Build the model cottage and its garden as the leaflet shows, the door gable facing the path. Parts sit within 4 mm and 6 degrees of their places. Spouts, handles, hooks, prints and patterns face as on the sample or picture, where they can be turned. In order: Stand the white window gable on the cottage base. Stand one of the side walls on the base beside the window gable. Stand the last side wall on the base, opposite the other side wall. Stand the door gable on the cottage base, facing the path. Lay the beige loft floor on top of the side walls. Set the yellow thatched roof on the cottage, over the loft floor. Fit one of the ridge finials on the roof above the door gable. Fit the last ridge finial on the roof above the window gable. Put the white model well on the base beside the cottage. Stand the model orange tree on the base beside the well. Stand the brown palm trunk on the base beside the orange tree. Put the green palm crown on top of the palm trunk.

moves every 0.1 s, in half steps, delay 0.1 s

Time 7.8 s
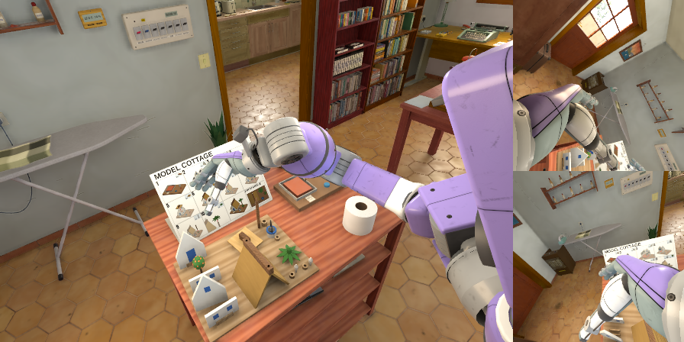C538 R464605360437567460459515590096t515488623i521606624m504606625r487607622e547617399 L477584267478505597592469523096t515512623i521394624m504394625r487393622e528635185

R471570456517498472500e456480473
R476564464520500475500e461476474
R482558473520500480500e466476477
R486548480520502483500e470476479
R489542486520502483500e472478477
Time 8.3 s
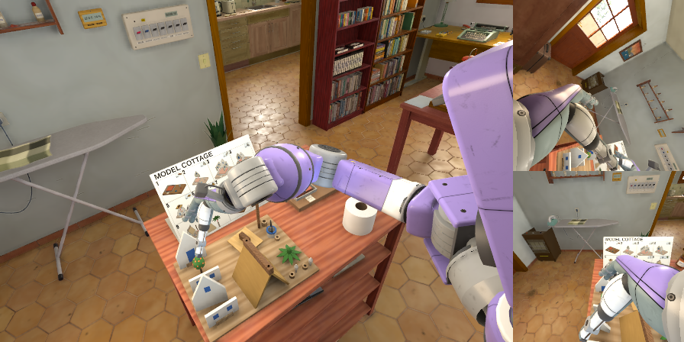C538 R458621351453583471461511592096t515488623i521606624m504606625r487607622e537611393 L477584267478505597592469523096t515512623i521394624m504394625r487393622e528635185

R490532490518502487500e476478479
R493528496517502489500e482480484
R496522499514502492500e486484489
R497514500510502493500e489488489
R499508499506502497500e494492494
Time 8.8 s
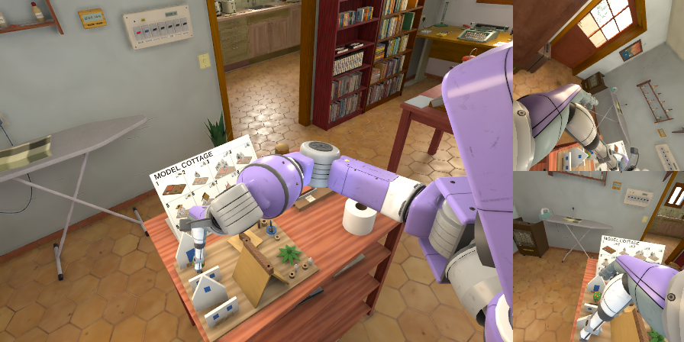C538 R456630350463592486464500593096t515488623i521606624m504606625r487607622e531606388 L477584267478505597592469523096t515512623i521394624m504394625r487393622e528635185

hold
hold
R499498501500500500500
hold
hold
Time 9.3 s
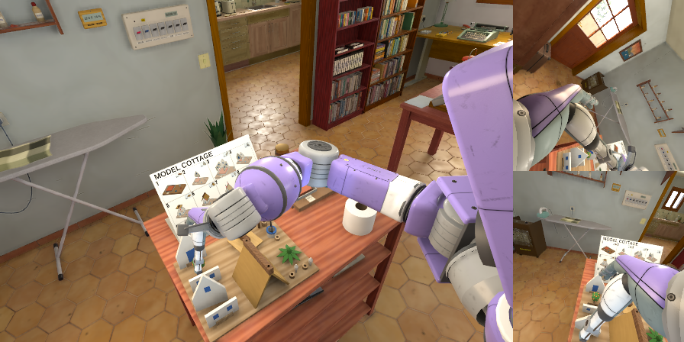C538 R456631350464593488465498594096t515488623i521606624m504606625r487607622e530605387 L477584267478505597592469523096t515512623i521394624m504394625r487393622e528635185

Rm500499500
Ri498500500m500488501r500494501
Ri496500500m500457488r500467498
Ri495500500m502442464r502439474
Rm502457455r502446453
Ri498500500m502481466r505472451
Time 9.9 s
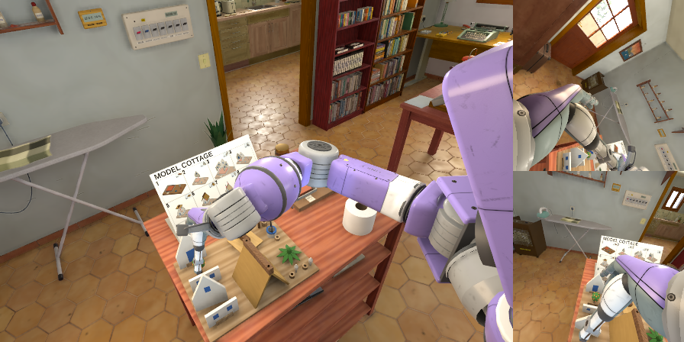C538 R456631350464593488465499594076t515488623i517605624m505552601r486555608e530605387 L477584267478505597592469523096t515512623i521394624m504394625r487393622e528635185

Rr502493474
Rm500498493r500498492
Rm500500496r500500495
R501496501t500505501i500495501
R503484500t500510502i500490502
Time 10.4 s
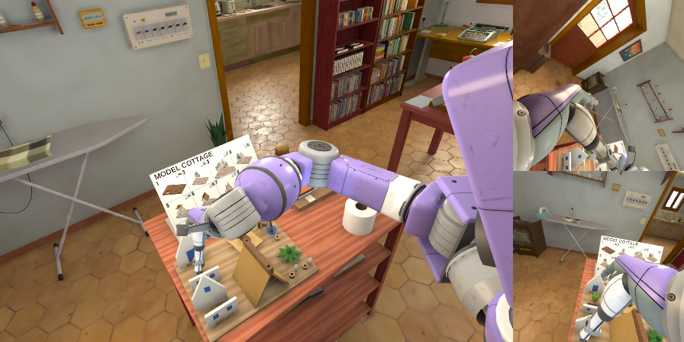C538 R456631350464593488465499594072t515488623i515605624m506543575r490540569e530605387 L477584267478505597592469523096t515512623i521394624m504394625r487393622e528635185

R501496499t500512501i500488501
R500536500t500513500i500487500
R500578500t500510500i500489500
R499594501t500511500i500488500e508538506
R500590500t500512500i500488500e508532506
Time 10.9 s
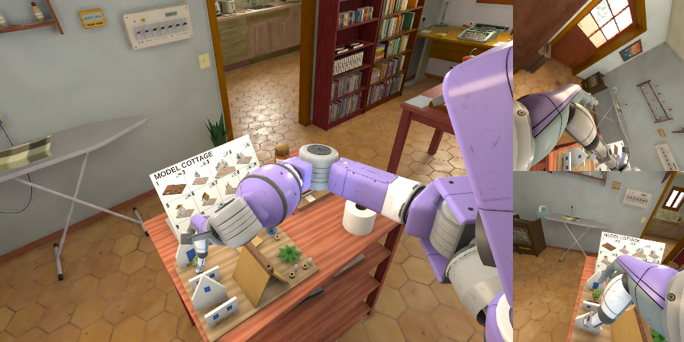C538 R456637350464593488465499594046t515505625i516587625m506543575r490540566e531608388 L477584267478505597592469523096t515512623i521394624m504394625r487393622e528635185

R500572500t500511500i500488500
R501554499t500510500i500495500
R500540500t500508500i500495500
R500524500t500504499i500492499m500500499r500500499
R500510500501500499500t500499500i500498500r499500500
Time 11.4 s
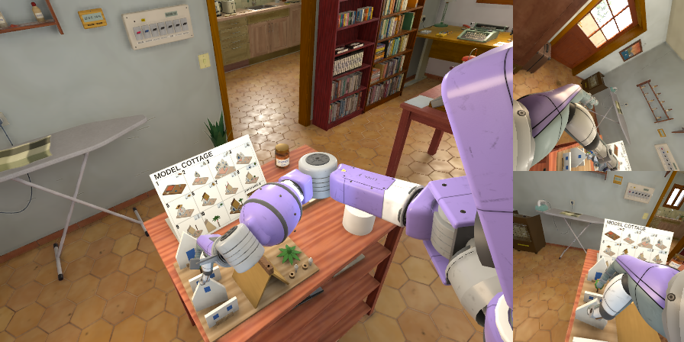C538 R456655350464593488465498594022t515521625i516573626m506543575r490540566e532615388 L477584267478505597592469523096t515512623i521394624m504394625r487393622e527635185

Rt500504499i500496499
R500500500t501514497i501488497m500500498r500500498
Rt500501500i500499500m500500501r501500500
Ri499505501
Rr500500501
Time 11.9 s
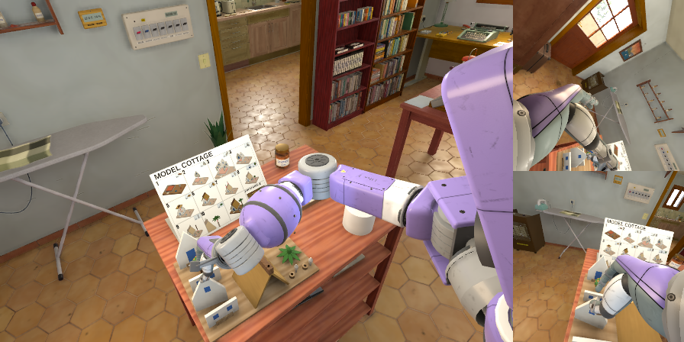C538 R456656350465593489465498594012t515527623i516565624m506543574r490540565e532616388 L477584267478505597592469523096t515512623i521394624m504394625r487393622e527635185

hold
hold
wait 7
R501510504
R501522507499502501500
R500534508
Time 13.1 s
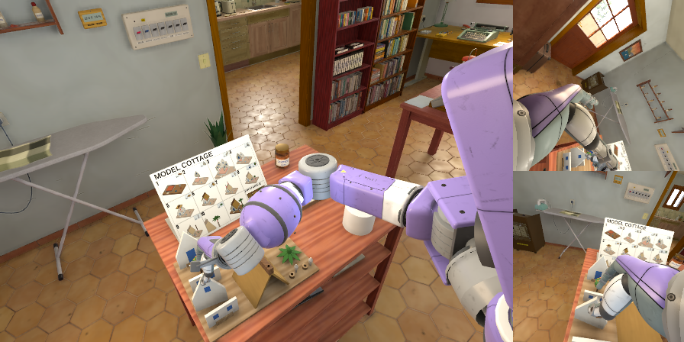C538 R456656350465593489465498594019t515523624i515571625m506543575r490540566e532616388 L477584267478505597592469523096t515512623i521394624m504394625r487393622e527635185

R501536507
R500530503
R500520503
R500512500
hold
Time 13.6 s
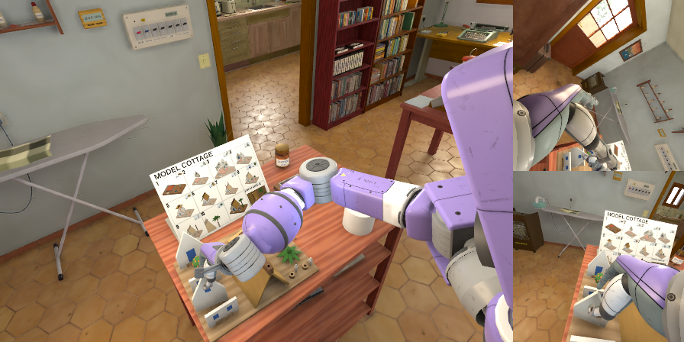C538 R457664352464593488466498594019t515523624i515571625m506543575r490540566e534619389 L477584267478505597592469523096t515512623i521394624m504394625r487393622e527635185

hold
hold
R500504500t500506500i500496500
R500510500
Ri500496500
Rt500504500i500496500
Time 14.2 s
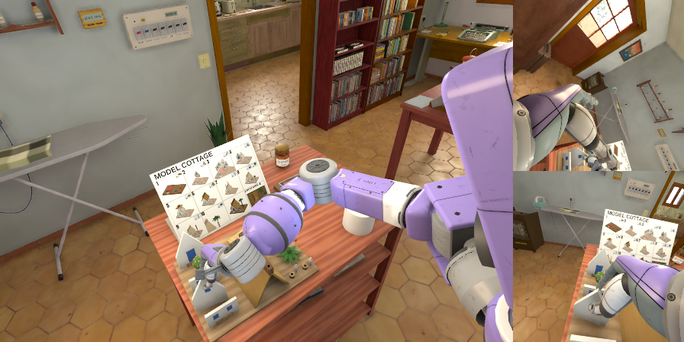C538 R457666352464593488466498594013t515528624i515568625m506543575r490540566e534620388 L477584267478505597592469523096t515512623i521394624m504394625r487393622e527635185

R500500500501498501500t500504500i500496500
Ri500495500
Rt500504500i500495500
Rt500504500i500495500
Rt500504500i501495500
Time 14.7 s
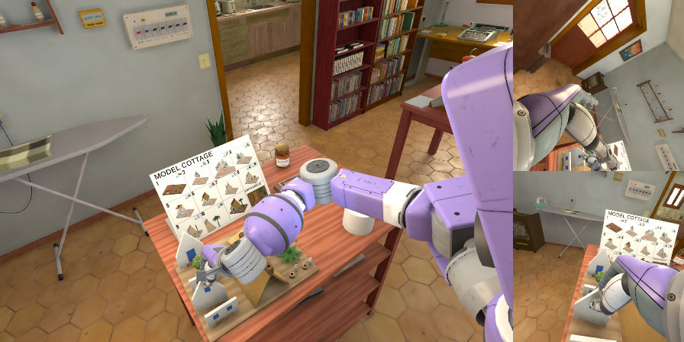C538 R457666352464592489465498594004t515533624i516561626m506543575r490540566e534620389 L477584267478505597592469523096t515512623i521394624m504394625r487393622e527635185

Rt500504500i501495500
Rt500504500i501495500
Rt499500500i500497500
Rt500505498i500495498m500500499
Rt501510496i501491496m500500497r500500497
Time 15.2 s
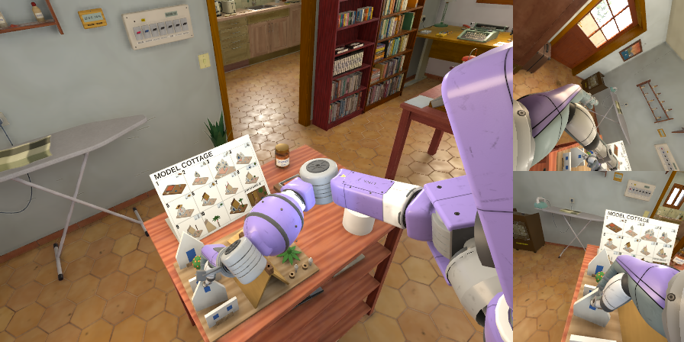C538 R457666352464592489465498594000t515535625i516556626m506543575r490540566e534620389 L477584267478505597592469523096t515512623i521394624m504394625r487393622e527635185

Rt501514495i502488495
Rt501512496m500500497r500500497
Rm500500497r500500497
Rm500500497
Rt502512496m500500497r500500497
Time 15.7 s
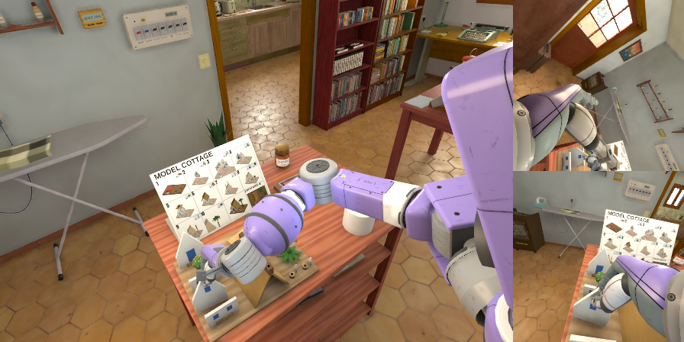C538 R457666352464593489465498594000t515537624i516556625m506544570r490540561e534620389 L477584267478505597592469523096t515512623i521394624m504394625r487393622e527635185

hold
Rm500500497r500501497
R500496500
R500482500m500500497r500501498
R499462501e496478501
R500442503m500500497r500501499e497470503
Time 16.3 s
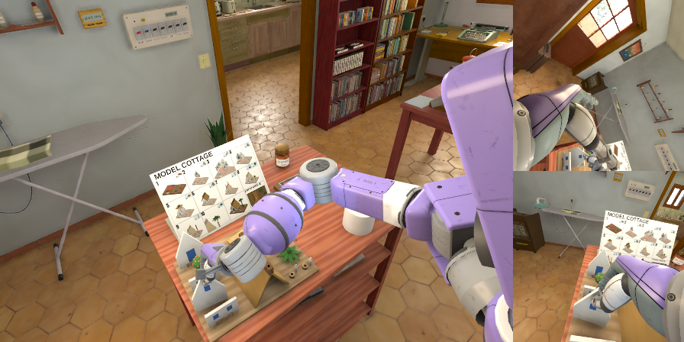C538 R457663352464593489465498594000t515537624i516556625m506544565r490542557e534620389 L477584267478505597592469523096t515512623i521394624m504394625r487393622e527635185

R501426504e499466504
R506408511500498500500e504462510
R513396521m500501499r500501499e510456516
R519394537500496500500e524452527
R526400553500494500500
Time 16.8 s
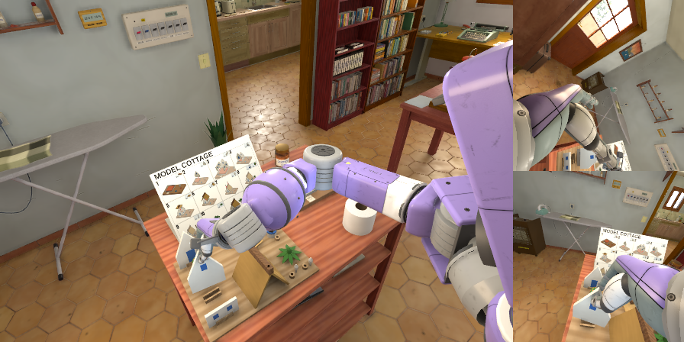C538 R458641355464592488464498593000t515537624i516556625m506545563r490543556e535611391 L477584267478505597592469523096t515512623i521394624m504394625r487393622e528635185

R533416568
R542424580499496499500
R546444589499496499500
R550458597500494500500
R551472601
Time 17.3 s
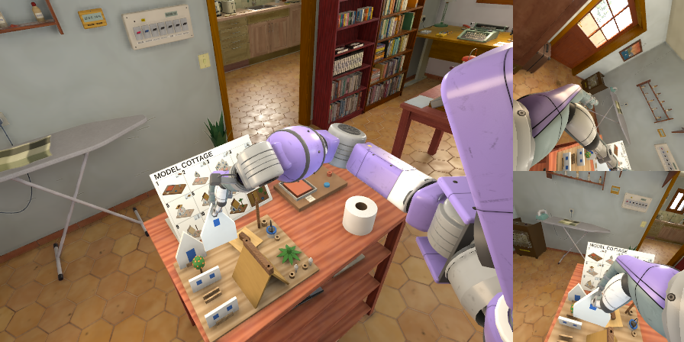C538 R468623374465593486460498592000t515537624i516556625m506545563r490543555e549603401 L477584267478505597592469523096t515512623i521394624m504394625r487393622e527635185

R553482602500496500500e599490535
R554490604
R554496604500496500500
R554504604
R554504604500498500500
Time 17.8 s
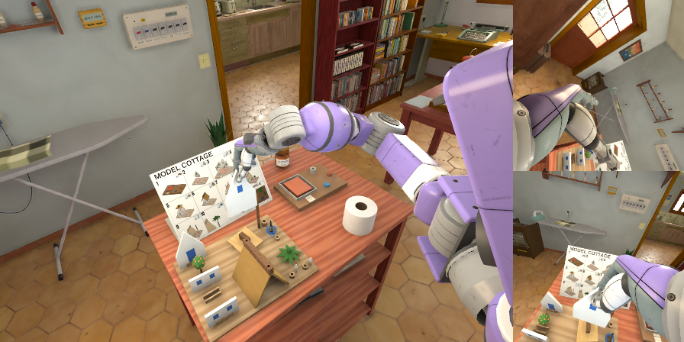C538 R482619400465593485457498590000t515537624i516556625m506545563r490543555e574601409 L477584267478505597592469523096t515512623i521394624m504394625r487393622e528635185

R554504604500498500500
R554504604500496500500
R554506607e567502496
R554506607503498500500
R554504604501498501500
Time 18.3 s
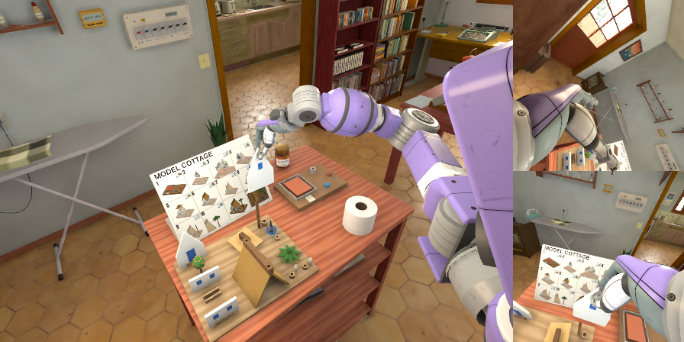C538 R497621427466593484454498589000t515537624i516556625m506545563r490543555e595600410 L477584267478505597592469523096t515512623i521394624m504394625r487393622e528635185

R554504604500496500500
R554508604
R553514602501498499500
R553524602501498499500
R551534598501496501500e501508501
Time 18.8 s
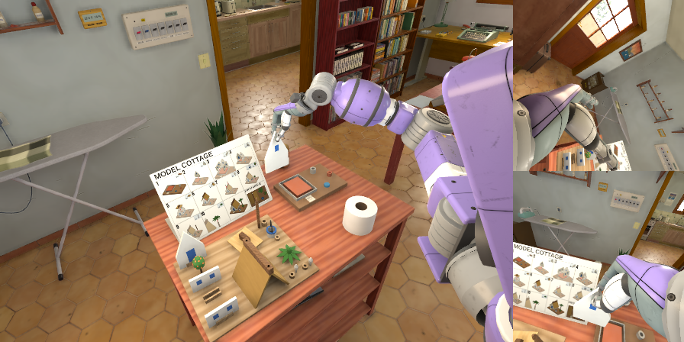C538 R511623453466593483452498588000t515537624i516556625m506545563r490543555e604600408 L477584267478505597592469523096t515512623i521394624m504394625r487393622e528635185

R547552591501496501500
R543568581500496500500
R532584564501496499500
R525596548501496499500
R514590528
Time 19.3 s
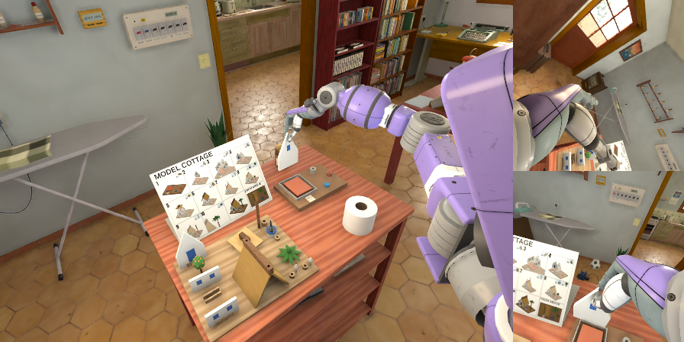C538 R522639473467593482449498586000t515537624i516556625m506545563r490543555e603602408 L477584267478505597592469523096t515512623i521394624m504394625r487393622e527635185

R510580516501498501500
R503558506
R501540501
R500518500
hold
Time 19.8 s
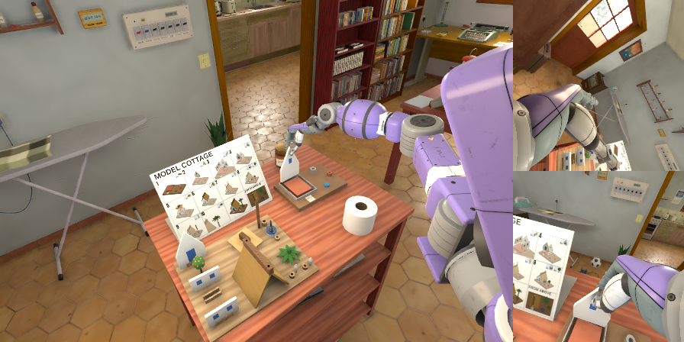C538 R523656476466592482447497585000t515537624i516556625m506545563r490543555e601604409 L477584267478505597592469523096t515512623i521394624m504394625r487393622e527635185

hold
hold
hold
R500506503501506499500
R501510504503510500500
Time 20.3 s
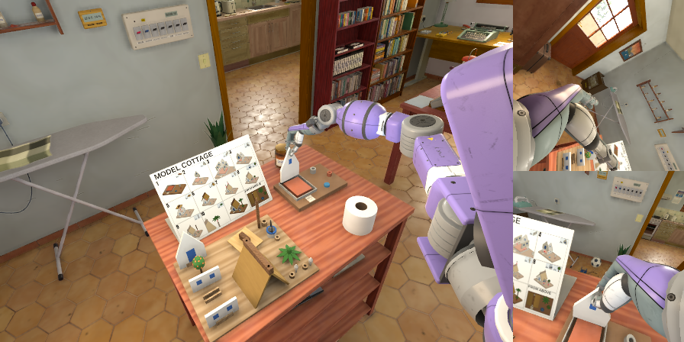C538 R523656476467593482447497585000t515537624i516556625m506545563r490543555e601604409 L477584267478505597592469523096t515512623i521394624m504394625r487393622e527635185

R501514504503508500500
R503516503
R501518501
R501516501
R500516500
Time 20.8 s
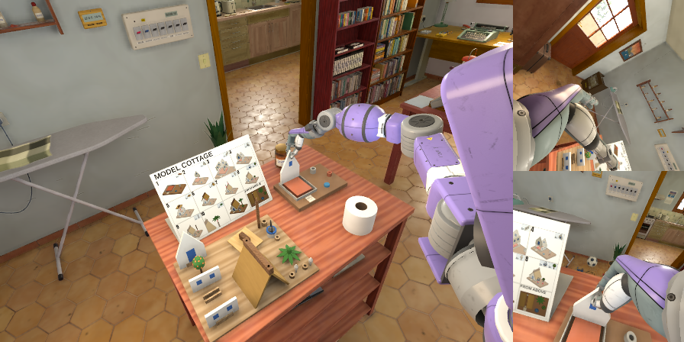C538 R524660477466593485452496587000t515537624i516556625m506545563r490543555e601604409 L477584267478505597592469523096t515512623i521394624m504394625r487393622e527635185

R500516500
hold
hold
R500502500
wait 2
Rt501506498i501494498
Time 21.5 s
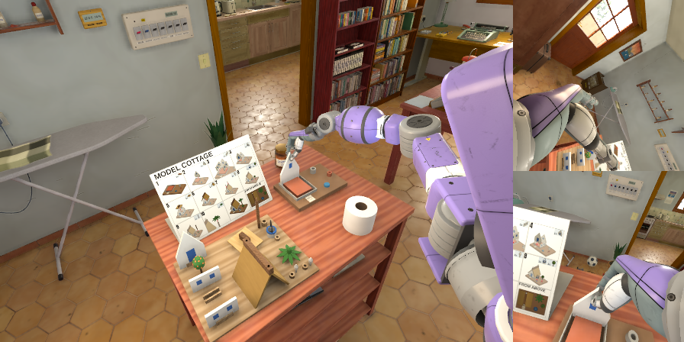C538 R524662477466593485452496587000t515537624i516556625m506545563r490543555e601604409 L477584267478505597592469523096t515512623i521394624m504394625r487393622e527635185

R500500500t499500500i500499500
Rt500499500i500501500
R500498500t500499500i500502500
R499484499t501498500i500502500
R497466497500500497500t500497500i499503500
R489444483503500494500t500492500i499509500m500499504r500498504
R478434466504500490500t500489500i499512500r500497506e513492499
R458444440507500487500m500499508r500498508
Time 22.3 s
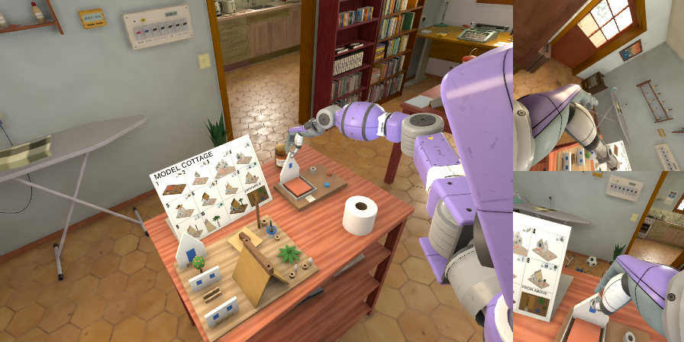C538 R523656476468594486451497587006t515532624i515561625m506545563r490543556e602603408 L477584267478505597592469523096t515512623i521394624m504394625r487393622e527635185

R441464417509500486500m500500505
R433490403509500483500i500502500m500501504r500500504
R432502399507500485500m500500502
R433508400507500487500m500500502
R432512399506500489500m500500502r500500501
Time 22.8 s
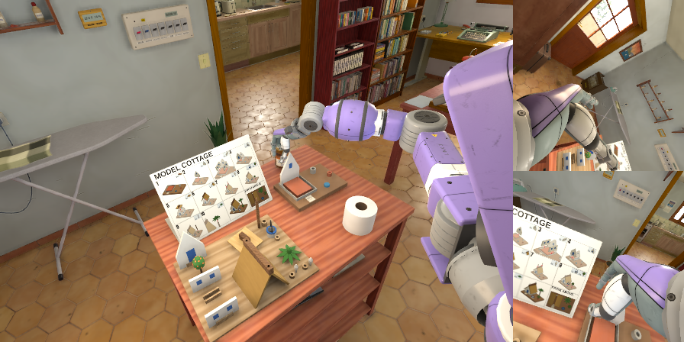C538 R509648456480598492451497587020t515523624i515571626m506544571r490540565e601601409 L477584267478505597592469523096t515512623i521394624m504394625r487393622e528635185

R432510402506500489500m500500502
R433512403504500487500m500500502
R434510402506500486500
R433512398506500486500
R430512398507500487500
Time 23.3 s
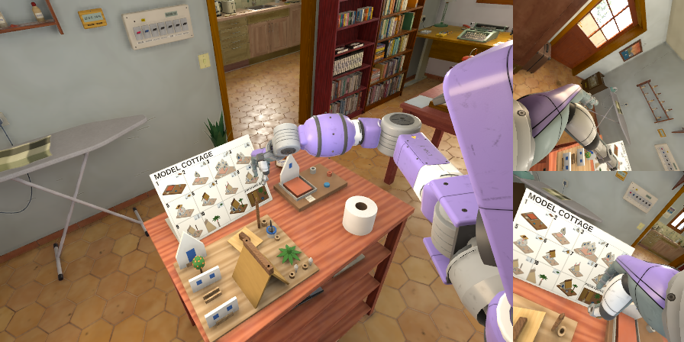C538 R494651434490599497451497587020t515523624i515571626m506544574r490540566e585603410 L477584267478505597592469523096t515512623i521394624m504394625r487393622e528635185

R433512403507500487500
R434510402506500489500e397512475
R432510399506500489500e390508465
R432510399507500487500e389506455
R432514399506500486500e386508444
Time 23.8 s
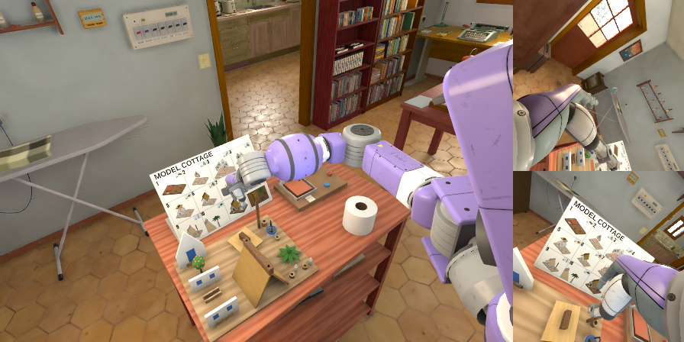C538 R475654406502600504451498587020t515523624i515571626m506544574r490540566e559607406 L477584267477505597592469523096t515512623i521394624m504394625r487393622e528635185

R433512400507500487500e392508435
R434512402507500487500e400508427
R434516402507500487500e403510416
R436524403507500487500e406508404
R439544409509500486500
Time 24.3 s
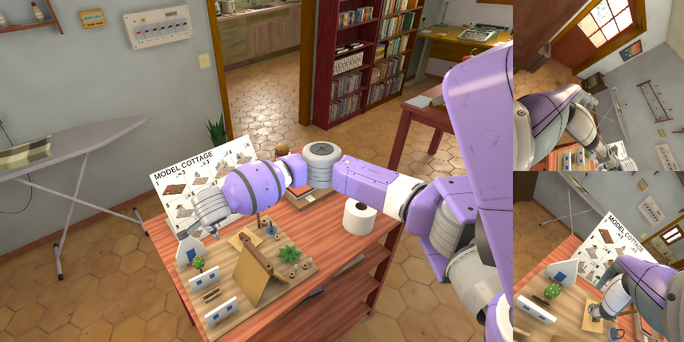C538 R458657381514599509451498587020t515523624i515571626m506544574r490540566e532609388 L477584267477505597592469523096t515512623i521394624m504394625r487393622e528635185

R447558420509500486500
R462572442507500487500
R479572467506500489500
R492558489
R497538497501500499500
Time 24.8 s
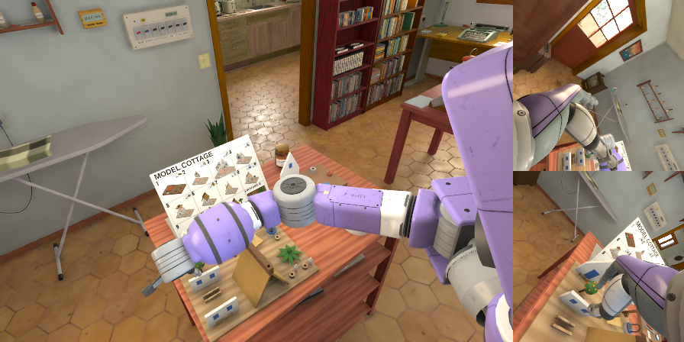C538 R447672364526595516452499587020t515523624i515571626m506544574r490540566e515616365 L477584267477505597592469523096t515512623i521394624m504394625r487393622e528635185

R499518499
R500508500
hold
hold
hold
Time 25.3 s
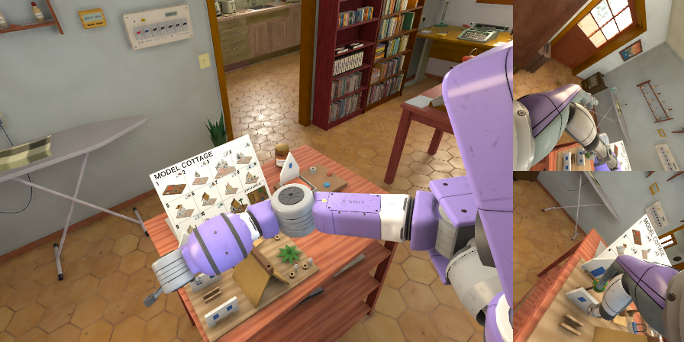C538 R446677363527595516452499587020t515523624i515571626m506544574r490540566e515618362 L477584267478505597592469523096t515512623i521394624m504394625r487393622e528635185

hold
R497510503501500501500t500504500i500494500
R494520503
R496530501t500504500i500494500
R497530500t500503500i500494500
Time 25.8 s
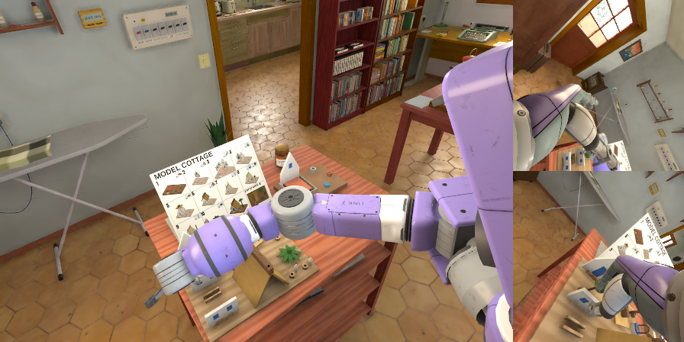C538 R446680364526595517452498587014t515526624i515566626m506544574r490540566e515619362 L477584267478505597592469523096t515512623i521394624m504394625r487393622e528635185

R500528500t499503500i500494500
R500520500t500503500i501494500
R500510500t500504500i501494500
Rt500504500i501494500
Rt500504500i500494500
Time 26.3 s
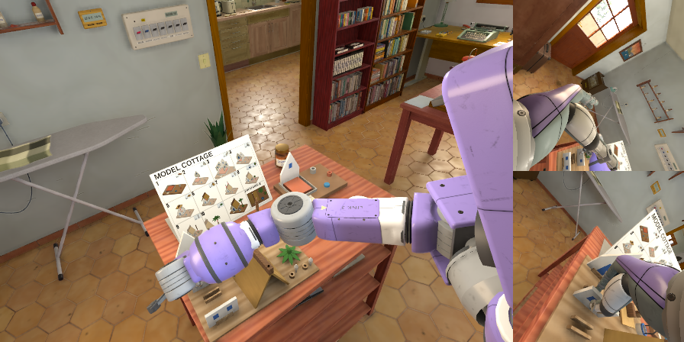C538 R445685364526595517452498587005t515531624i516558626m506544574r490540566e515622360 L477584267478505597592469523096t515512623i521394624m504394625r487393622e528635185

Rt500504500i501494499
Rt500504500
Rt500503499i501494498
Rt501509497i502489496m500500498r500500498
Rt501515495i502484494m500500497r500500497
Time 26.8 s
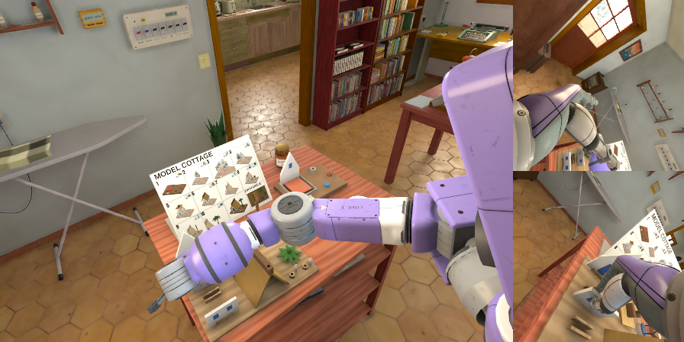C538 R445685364526595517451498587000t515533624i517553626m506544574r490540566e515622360 L477584267478505597592469523096t515512623i521394624m504394625r487393622e528635185

Rt502516495i503484494m500500497
Ri503484494m500500497r500500497
R500498500m500500497r500500497
R500484500i499483493m500500497
R500466500t504515495m500500497r500500497e500476511
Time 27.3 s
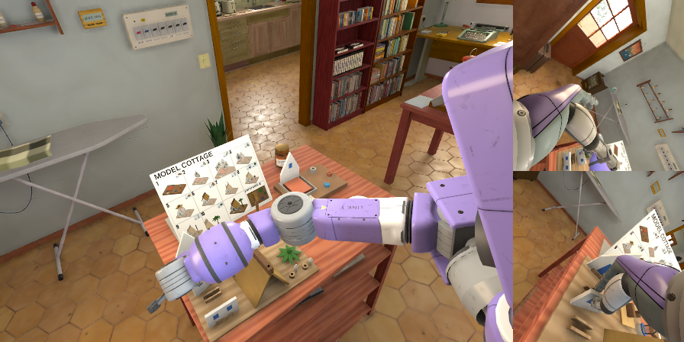C538 R445685364526595517451498587000t514535624i519552626m506544570r490540561e515622360 L477584267478505597592469523096t515512623i521394624m504394625r487393622e528635185

R501444501500494500500
R504432504500488500500i503484494m500500497r500501497
R508412509500480500500
R514400514500474500500m500500497r500501498
R525394526500468500500
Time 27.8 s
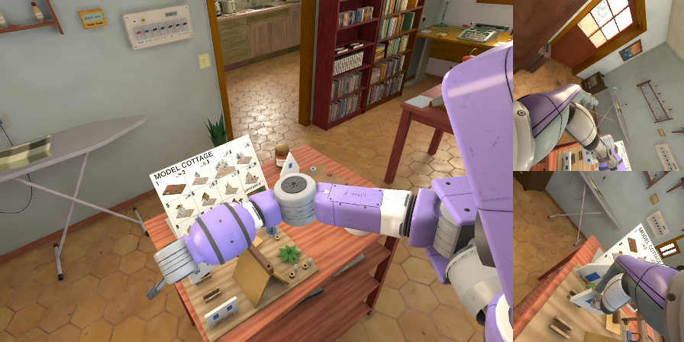C538 R446667365524595520443497582000t515534624i519552626m507544565r490541557e516615367 L477584267478505597592469523096t515512623i521394624m504394625r487393622e528635185

R536404537499466499500e550448582
R548414551499464499500t504515495m500501499r500502499
R553430560501464499500
R560442570501462499500
R564456574499462499500
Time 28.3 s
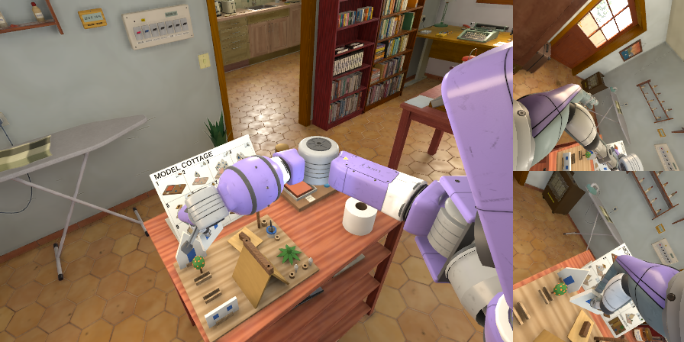C538 R457645377516595527420497560000t515534624i519551626m506545563r490543556e531603388 L477584267478505597592469523096t515512623i521394624m504394625r487393622e528635185

R570468580499464499500t505516495
R574476584500466500500
R574488584500468500500
R574494584499470499500
R576502586499472499500
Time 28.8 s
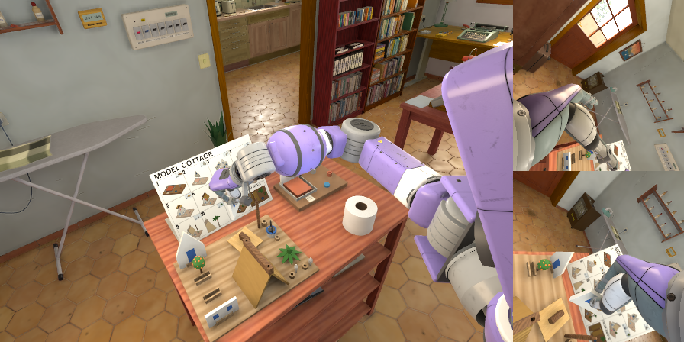C538 R475639397508595530406497533000t516534624i519551626m506545563r490544555e559602406 L477584267478505597592469523096t515512623i521394624m504394625r487393622e528635185

R574504584500472500500
R574506584500472500500
R574506587500474500500t505516494
R574506587500474500500
R574506587500472500500e585506492
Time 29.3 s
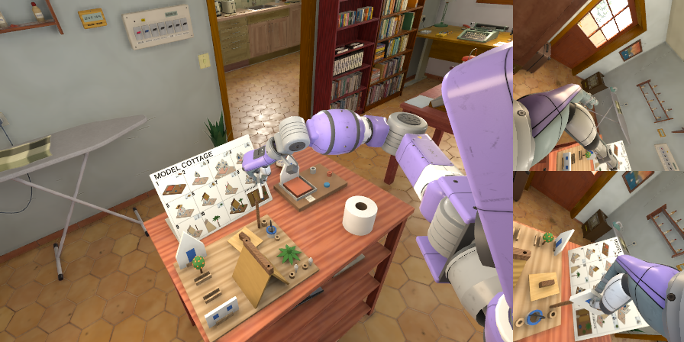C538 R493640417501595531401497511000t516534624i519551626m506545563r490544555e590603410 L477584267478505597592469523096t515512623i521394624m504394625r487393622e528635185

R573510585501472499500e572510488
R573518583500470500500e558510488
R571530581500468497500e547506488
R569540578500464500500e531510492
R563558573501462499500e516516496
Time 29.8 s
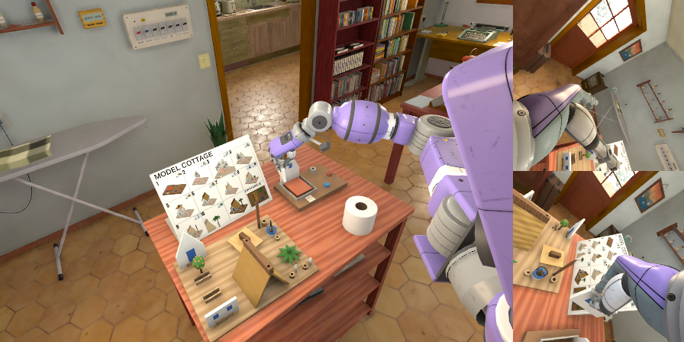C538 R511643438493595530401497486000t517534624i519551626m506545563r490544555e608604407 L477584267478505597592469523096t515512623i521394624m504394625r487393622e528635185

R553568563500464500500t505517495i500486494e500516500
R542586548501466499500e487518504
R531594537503468500500
R518586521503472500500t504518494i502489496
R510572513500478500500t502517494i502487495
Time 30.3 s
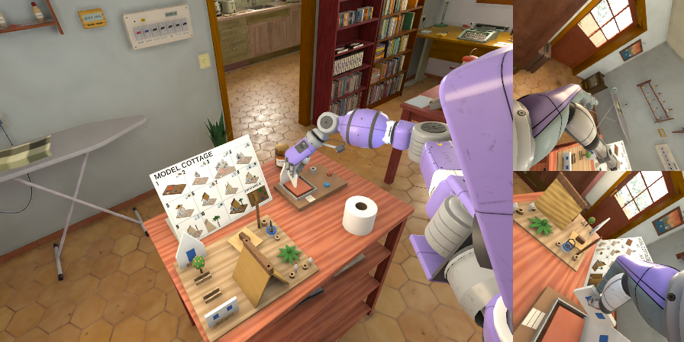C538 R524663453485595527410498456000t519534625i517552626m506545563r490544555e608609407 L477584267478505597592469523096t515512623i521394624m504394625r487393622e527635185

R503554503500486500500t501516494i502485494
R500536500
R500518500501498499500
Rt500515495
R500500500500498500500
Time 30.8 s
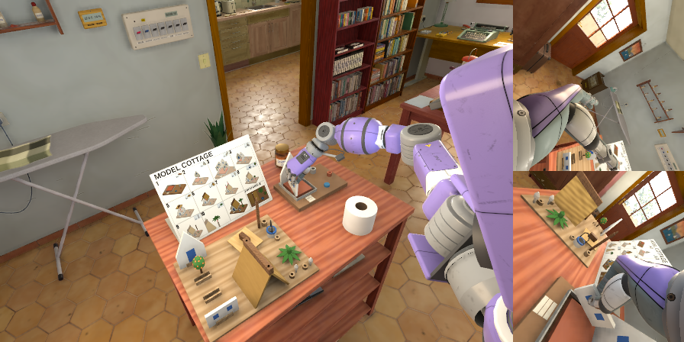C538 R525675454482595525415498447000t520535624i516553626m507545563r490544555e603610408 L477584267478505597592469523096t515512623i521394624m504394625r487393622e527635185

hold
Rt499515495
hold
hold
Rt499514495i503485494
